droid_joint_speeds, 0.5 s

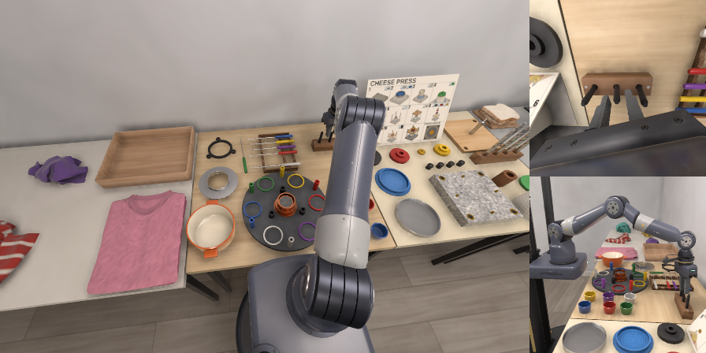R joints 20 73 33 -2 69 -35, 690 -242 99, 7 -6 -100, -26 96 -8, 28. Torso joints 549. Base. Head -7 54. Camera 14 144 765, 58 -7 -81, -12 -99 0

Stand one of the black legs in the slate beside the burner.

[0.00, 0.04, -0.01, 0.00, -0.03, 0.00, 0.75, 0.000, 0.000, 0.000, 0.000, 0.00, 0.00]
